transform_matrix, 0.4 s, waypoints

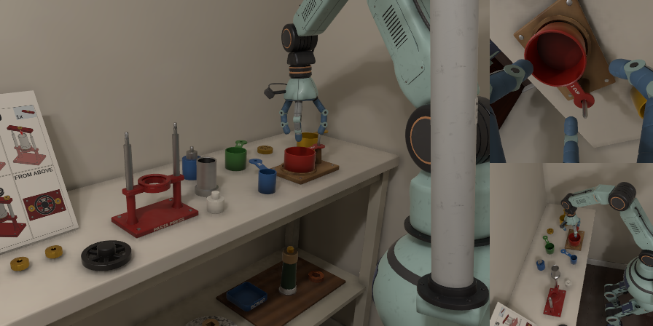R 409 -259 955, -10 -2 -100, 36 -93 -1, 91, tips 0 -54 147, 46 26 147, -46 26 147. Base. Camera -201 809 1295, 57 -75 -34, -79 -61 3
matrix: 0.928 0.359 -0.097 0.409 0.359 -0.933 -0.021 -0.259 -0.098 -0.015 -0.995 0.955; gripper: 0.091; thumb: 0.000 -0.054 0.147; index: 0.046 0.026 0.147; middle: -0.046 0.026 0.147
base: 0.000 0.000 0.000

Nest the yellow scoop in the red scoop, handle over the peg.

matrix: 0.974 0.225 -0.033 0.451 0.225 -0.974 -0.012 -0.359 -0.035 0.004 -0.999 0.970; index: 0.047 0.027 0.147; middle: -0.047 0.027 0.147
